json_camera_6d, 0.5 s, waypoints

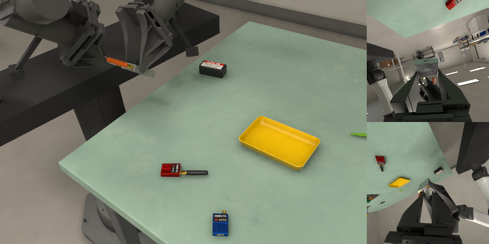R -164 -123 685, 67 15 72, -28 -85 44, 20. L -97 -117 727, -56 78 -26, 68 26 -69, 45. Camera 566, -9 -75 -66
{"right": {"position": [-0.164, -0.123, 0.685], "rotation": [-0.682, 0.498, 0.536, -0.283, -0.855, 0.435], "gripper": 0.020}, "left": {"position": [-0.097, -0.117, 0.727], "rotation": [0.473, 0.569, 0.673, 0.676, 0.255, -0.691], "gripper": 0.045}}

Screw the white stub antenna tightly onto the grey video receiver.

{"right": {"position": [-0.163, -0.121, 0.683], "rotation": [-0.119, 0.989, -0.085, -0.731, -0.029, 0.682], "gripper": 0.020}, "left": {"position": [-0.097, -0.117, 0.727], "rotation": [0.473, 0.569, 0.673, 0.676, 0.255, -0.691], "gripper": 0.035}}
